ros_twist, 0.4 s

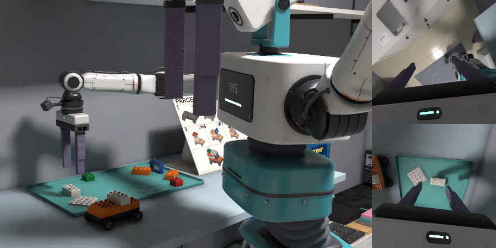R 468 -488 95, -1 1 -100, 39 -92 -1, 78. L 372 427 428, 0 0 -100, 0 -100 0, 128. Base. Camera 537 1010 507, -26 -95 -18, -96 27 2

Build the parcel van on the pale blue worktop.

right_twist: {linear: {x: 0.014, y: -0.025, z: -0.051}, angular: {x: 0.00, y: 0.00, z: -0.01}}
right_gripper: {position: 0.078}
left_twist: {linear: {x: 0.000, y: 0.000, z: 0.000}, angular: {x: 0.00, y: 0.00, z: 0.00}}
left_gripper: {position: 0.128}
cmd_vel: {linear: {x: 0.000, y: 0.000}, angular: {z: 0.000}}
